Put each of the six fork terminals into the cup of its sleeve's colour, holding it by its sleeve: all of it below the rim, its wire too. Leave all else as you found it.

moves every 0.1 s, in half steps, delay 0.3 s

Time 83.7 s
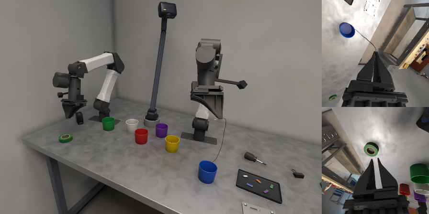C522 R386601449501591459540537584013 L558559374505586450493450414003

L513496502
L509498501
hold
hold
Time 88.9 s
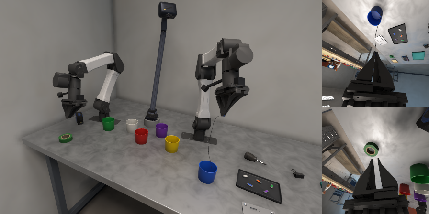C522 R386601449501591459540537584013 L563565393502589455591518538003

L494502506502464523500
L493504503502462523500
L494504501500464522500
L495504497499464523500
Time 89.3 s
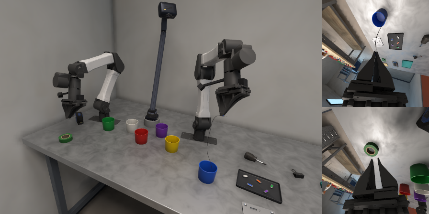C522 R386601449501591459540537584013 L562565393501590455576529558003

L497504493497464522500
L498504492497464522500
L498504492497464522500
L498504492497464522500
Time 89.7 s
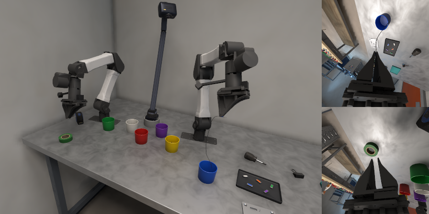C522 R386601449501591459540537584013 L561566392499590456555537575003

L498504492497464522500
L501504491498464521500
L504504491498464521500
L504504491498464521500
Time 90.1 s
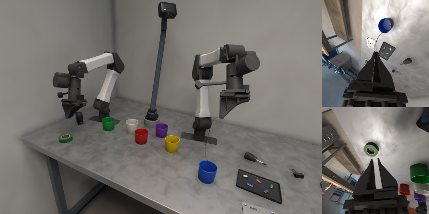C522 R386601449501591459540537584013 L561568391497590456526543586003

L503504492497464522500
L503502492497466522500
L504502493498468521500
L507504493498470518500
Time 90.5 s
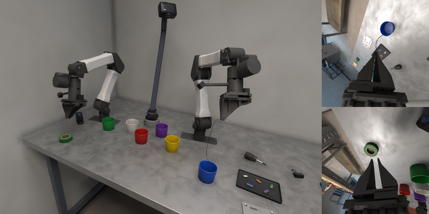C522 R386602449501591459540537584013 L562569390497590456503544590003

L506504494497474515500
L504502493498478513500
L504500493498482511500
L503500495499486509500
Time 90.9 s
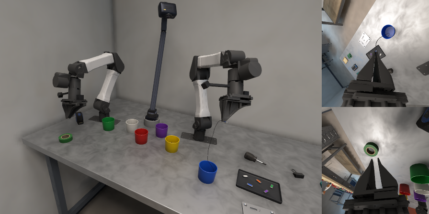C522 R386602449501591459540537584013 L563570389495589456480543588003

L502500497497492508500
L499500497498494506500
L499500497498496503500
hold
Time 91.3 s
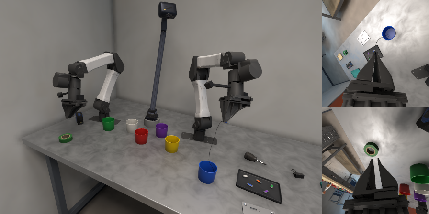C522 R386602449501591459540537584013 L564570388495589455470541586003

hold
L492498495499502502500
L485498490499506502500
L480498487497510501500
L478496483497512501500
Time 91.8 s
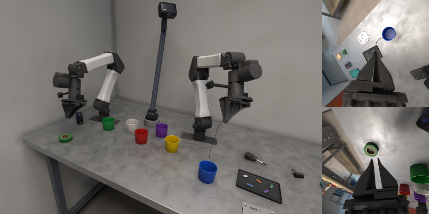C522 R386602449501591459540537584013 L563570388494589456470541586003

L478494483497512501500
L478492483496512499500
L478490483494512501500
L475492484494512501500
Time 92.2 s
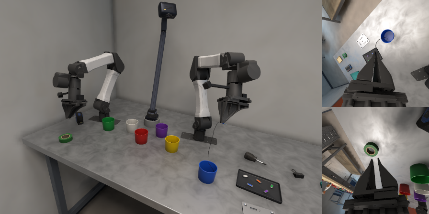C522 R386602449501591459540537584013 L559571387491590457476540588003

L477494485496512499500
L476494486496514499500
L476494486496512499500
L476496486496512499500
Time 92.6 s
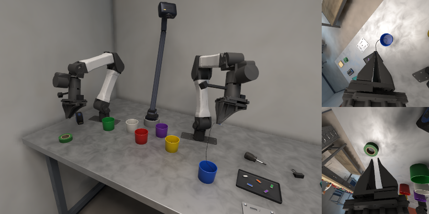C522 R386602449501591459540537584013 L555571386487589457482540590003

L476496486496512499500
L477496485496510499500
L476494486496510499500
L477492487497510501500
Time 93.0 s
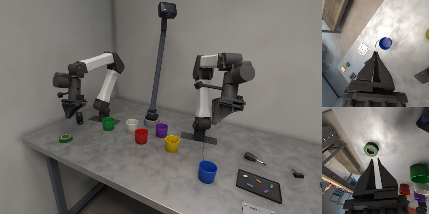C522 R386602449501591459540537584013 L551571385485589458488541591003

L479494488497510501500
L478496490497510501500
L475494491496510499500
L473494490496512499500
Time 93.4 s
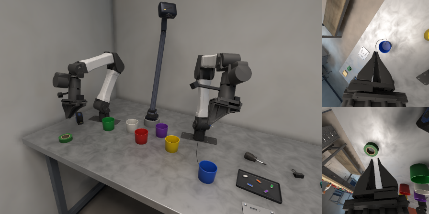C522 R386602449501591459540537584013 L547571384482589459493540591003

L473496490497510501500
L476498489497510501500
L479508491496508499500
L484522492496506499500
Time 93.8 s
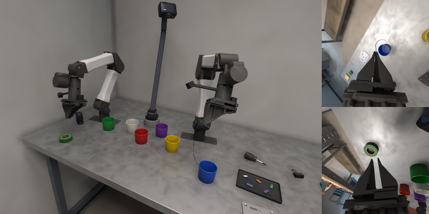C522 R386602449501591459540537584013 L543572384479590461499540592003

L496538495
L513544502499498497500
L538534508497490493500
L564524511496484492500
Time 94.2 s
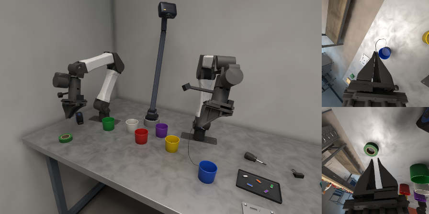C522 R386602449501591459540537584013 L540576383478589461503541591003

L579516514497480491500
L583516516500480488500
L580516524502480489500
L576518531505480492500
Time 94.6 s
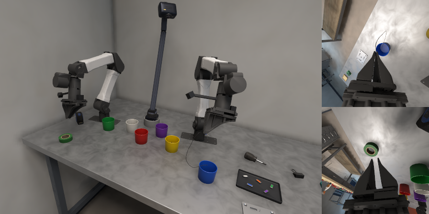C522 R386602449501591459540537584013 L550581385485590459496541591003

L568520538507482490500
L554522538507488490500
L529522529507504490500
L506524516508520491500
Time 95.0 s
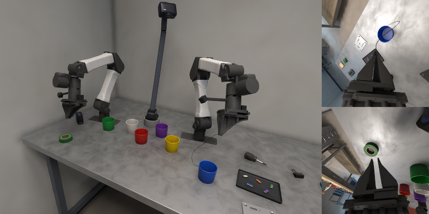C522 R386602449501591459540537584013 L566584389497591459485541590003

L485526505509532489500
L476532501509536489500
L468532494508540488500
L472530491504540486500
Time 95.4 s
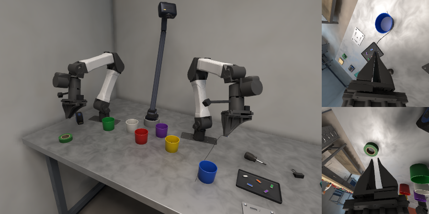C522 R386602449501591459540537584013 L567587391498592461496539592003

L477530492504540486500
L479528491504540486500
L483528489504540486500
L486526488502540487500
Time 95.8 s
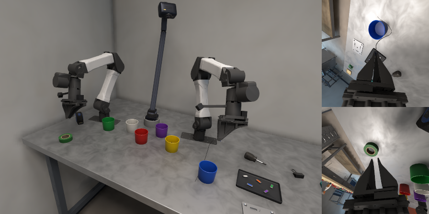C522 R386602449501591459540537584013 L561591390495594465524535591003

L491524485500540486500
L493524481501540484500
L494526480501540484500
L497524476501540484500
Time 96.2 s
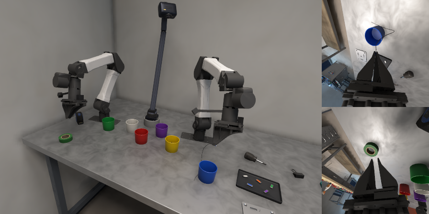C522 R386602449501591459540537584013 L558596389493595469549530582003

L500522467501538484500
L501524458501540484500
L500528457500540486500
L498530463500540486500
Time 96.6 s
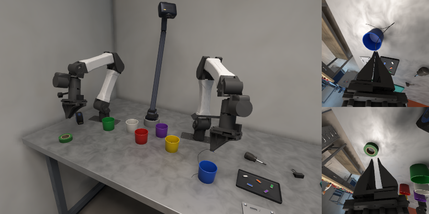C522 R386602449501591459540537584013 L557602386494597475571522567003

L495532475500540486500
L490534486502538487500
L489538495502532489500
L489546502503526492500
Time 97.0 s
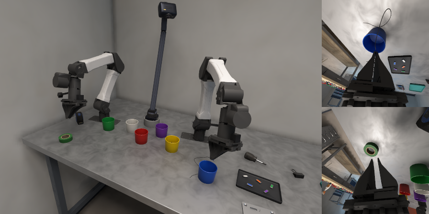C522 R386602449501591459540537584013 L556608381496598479590513543003

L495554508504520493500
L497554508504516493500
L498550506503512495500
L497542505502510497500
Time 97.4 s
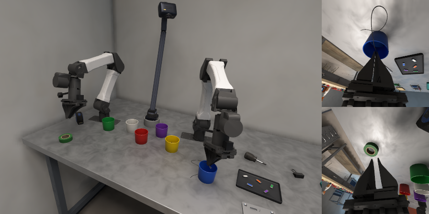C522 R386602449501591459540537584013 L554614381496598480595509529003

L499530504501508496500
hold
hold
hold
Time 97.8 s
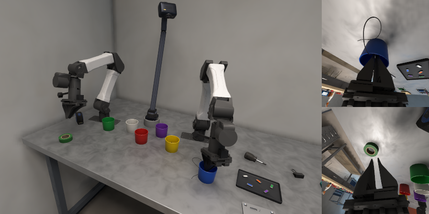C522 R386602449501591459540537584013 L554621382497598481597508524003

hold
L501482498
L502454497499502497500
L502428494496506495500
L501416491493512493500
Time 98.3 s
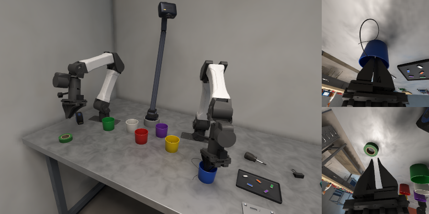C522 R386602449501591459540537584013 L554621382497598481597508524003

L503416492489520488500
L505428496489526483500
L506440499490532479500
L507444500492534476500
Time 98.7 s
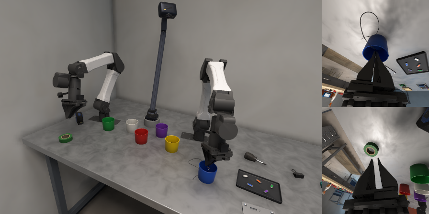C522 R386602449501591459540537584013 L554608381499598480598504517003

L507440500492536476500
L508438498492534476500
L507436500490534475500
L508436503490534475500
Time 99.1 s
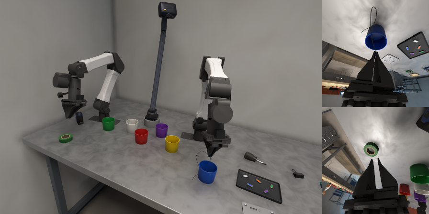C522 R386602449501591459540537584013 L555600381507597476600492499003

L508434503492534476500
L511432502492534476500
L509430504493534474500
L510430507493534474500
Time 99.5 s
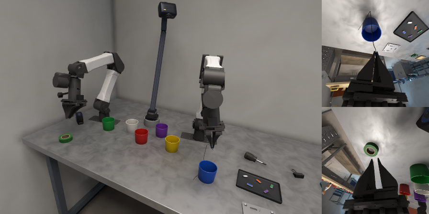C522 R386602449501591459540537584013 L556590381516594469594477477003

L509428508493532474500
L509428508493532474500
L509426508494532472500
L511428512494530472500
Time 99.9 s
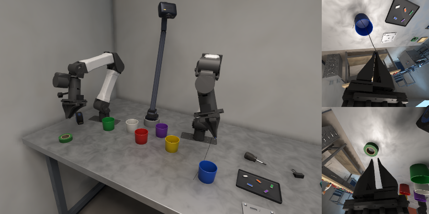C522 R386602449501591459540537584013 L557579381523590462582461458003

L510432514493528474500
L510438514494526477500
L508442513495522478500
L508450513496518481500
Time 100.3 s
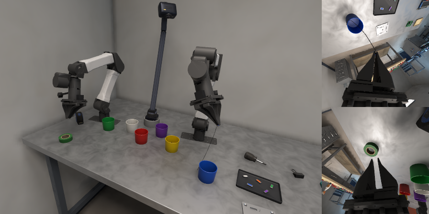C522 R386602449501591459540537584013 L559565383529583453562446443003

L507458512495514485500
L507466512498510489500
L506474509498508492500
L506480506
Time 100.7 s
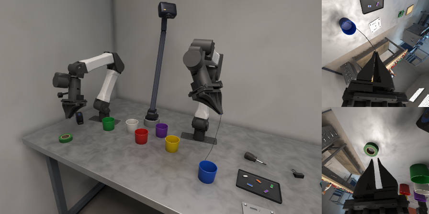C522 R386602449501591459540537584013 L560558384533579447547438437003

hold
L504488505498502496500
hold
hold
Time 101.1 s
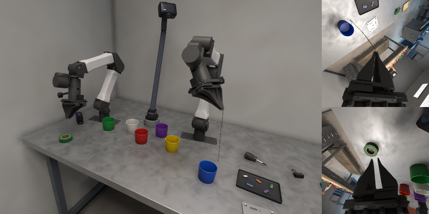C522 R386602449501591459540537584013 L560555385533578446544437436003

hold
hold
hold
hold
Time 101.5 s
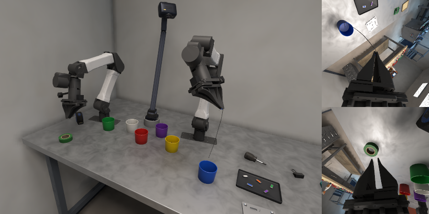C522 R386602449501591459540537584013 L560555385533577446544437436003

hold
hold
hold
hold
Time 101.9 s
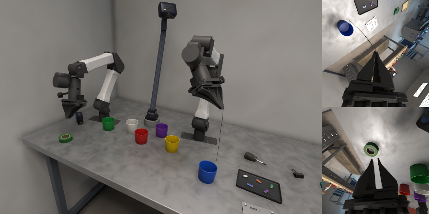C522 R386602449501591459540537584013 L560555385533577446544437436003

hold
hold
hold
hold
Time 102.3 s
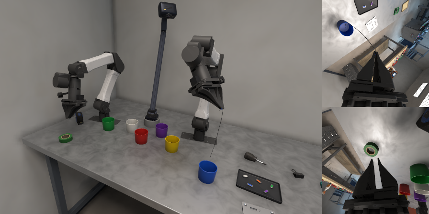C522 R386602449501591459540537584013 L560555385533577446544437436003

hold
hold
hold
hold
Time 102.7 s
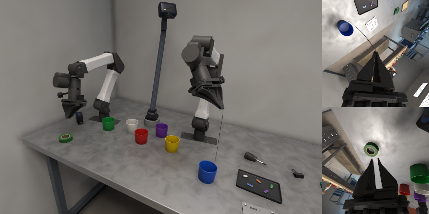C522 R386602449501591459540537584013 L560555385533577446544437436003

hold
hold
hold
hold
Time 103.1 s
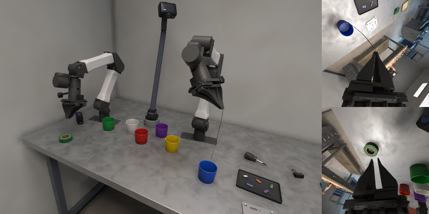C522 R386602449501591459540537584013 L560555385533577446544437436003

hold
hold
hold
hold
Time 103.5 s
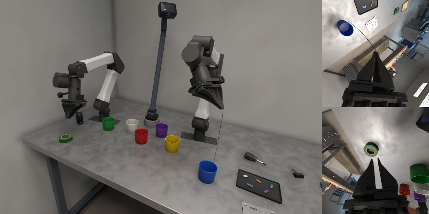C522 R386602449501591459540537584013 L560555385533577446544437436003

hold
hold
L498494499
L492496495499504497500
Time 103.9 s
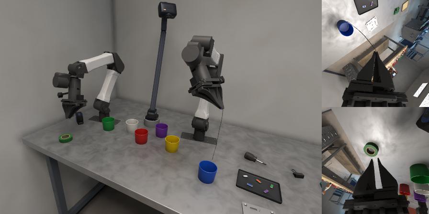C522 R386602449501591459540537584013 L560555385533577446544437436003

L484500487498506499500
L482504481
L480514480498504499500
L482526483498504499500
L487542484497500501500
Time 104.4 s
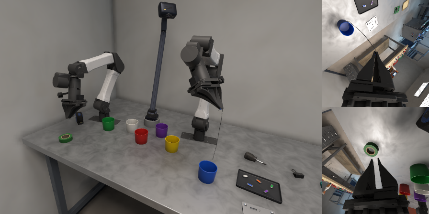C522 R386602449501591459540537584013 L558556384532577445542437435003

L492550483498492503500
L495542475496480509500
L495534463495468516500
L499534451495462518500
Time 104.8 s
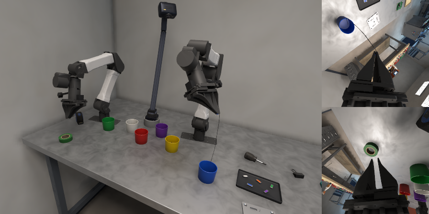C522 R386602449501591459540537584013 L556562381532577445542437435003

L496530447494460520500
L498526448494460520500
L502528453492460519500
L509530468493460517500
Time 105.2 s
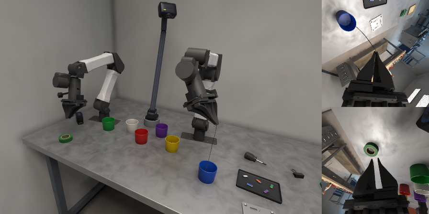C522 R386602449501591459540537584013 L556569374537580452562440449003

L512532479493460517500
L514530485493462517500
L515532488493462517500
L515532491492460516500
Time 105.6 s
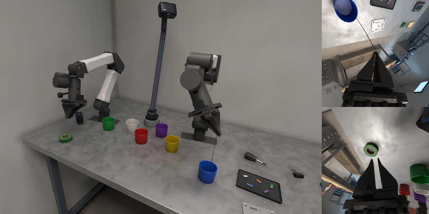C522 R386602449501591459540537584013 L557574368540581458577445468003

L514534490492460516500
L514538493492460516500
L514542497495460516500
L513546502496460514500
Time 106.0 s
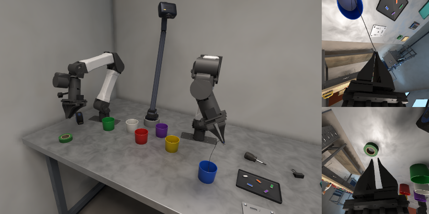C522 R386602449501591459540537584013 L560578367542583464588452492003

L512546503494458513500
L512544503494458513500
L512540503494460513500
L513538506491460513500
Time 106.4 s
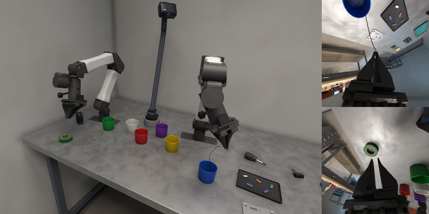C522 R386602449501591459540537584013 L563585368544586472590461522003

L511538509491460513500
L510532511488458514500
L507524512487458513500
L506522513485458512500
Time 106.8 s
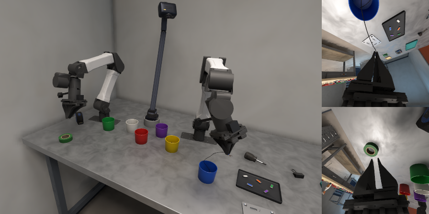C522 R386602449501591459540537584013 L566591369544587479584468544003

L505522515485460512500
L503524514485460512500
L500528514486458510500
L497530515488458511500
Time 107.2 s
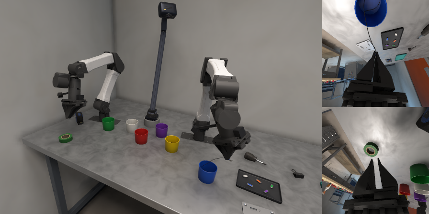C522 R386602449501591459540537584013 L567597372543589485571477567003

L495530516488460511500
L486528515489466510500
L472524513490474508500
L458522513490482508500
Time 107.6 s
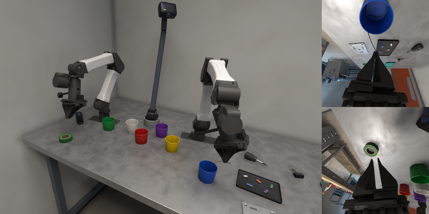C522 R386602449501591459540537584013 L567604375541591492548487587003

L445520514490488508500
L449522512491490506500
L460528510492490504500
L474536507494490506500
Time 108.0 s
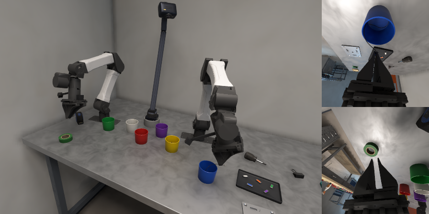C522 R386602449501591459540537584013 L562609378539592493537491593003

L481542504497490505500
L486544503498490503500
L488544504499492502500
L491534506501494503500
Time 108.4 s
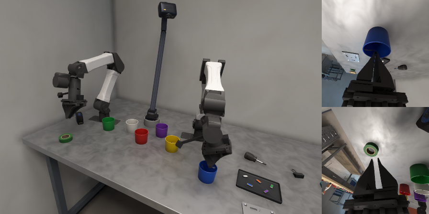C522 R386602449501591459540537584013 L556615380537592493531495595003

hold
L494514501
L494512501
L494510501502500501510
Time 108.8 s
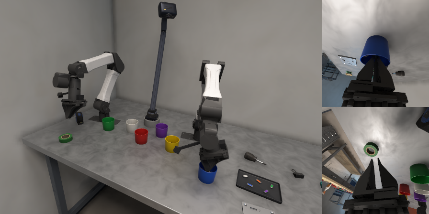C522 R386602449501591459540537584013 L555620380537593493526496596003

hold
L494510501
hold
L494508501
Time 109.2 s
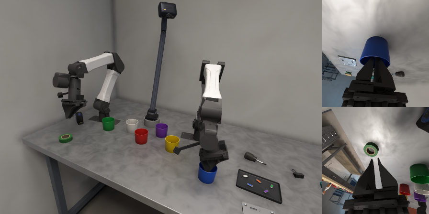C522 R386602449501591459540537584013 L555620380537593493527496596013

L494492501
L494474498501500503500
L491448496498500503500
L483428493495502504500
